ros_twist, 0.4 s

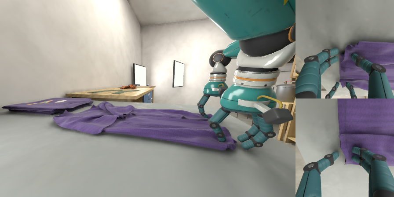R 410 -486 19, 1 2 -100, 68 74 2, 31, tips 0 -23 144, 12 25 145, -12 24 145. L 281 -351 19, 16 -18 -97, 71 70 -1, 30, tips 0 23 144, 12 -24 146, -12 -24 146. Base. Head -28 10. Camera 178 -44 168, 87 -46 -17, -47 -88 0

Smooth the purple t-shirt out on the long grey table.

right_twist: {linear: {x: 0.005, y: 0.008, z: -0.001}, angular: {x: 0.00, y: 0.00, z: 0.00}}
right_gripper: {position: 0.029}
right_thumb: {thumb_x: 0.000, thumb_y: 0.000, thumb_z: 0.005}
right_index: {index_x: 0.000, index_y: -0.002, index_z: 0.002}
right_middle: {middle_x: 0.000, middle_y: -0.003, middle_z: 0.004}
left_twist: {linear: {x: 0.006, y: 0.005, z: 0.001}, angular: {x: 0.00, y: 0.00, z: 0.00}}
left_gripper: {position: 0.026}
left_thumb: {thumb_x: 0.000, thumb_y: -0.005, thumb_z: 0.002}
left_index: {index_x: 0.000, index_y: 0.003, index_z: 0.003}
left_middle: {middle_x: 0.000, middle_y: 0.006, middle_z: 0.001}
cmd_vel: {linear: {x: 0.000, y: 0.000}, angular: {z: 0.000}}
head: {pan: 0.00, tilt: 0.00}
